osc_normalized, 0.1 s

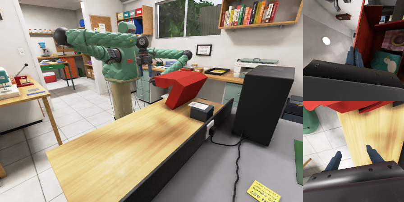R 733 -366 262, 11 0 -99, 99 -2 11, 76. L 649 -73 191, 76 -42 50, 55 -1 -84, 3. Base. Camera 1409 -1026 468, -63 67 -39, 73 68 -2

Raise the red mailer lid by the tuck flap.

[0.000, 0.000, 0.000, 0.000, 0.000, 0.000, -0.39, -0.023, -0.001, 0.006, 0.000, 0.000, 0.000, 0.92, 0.000, 0.000, 0.000]
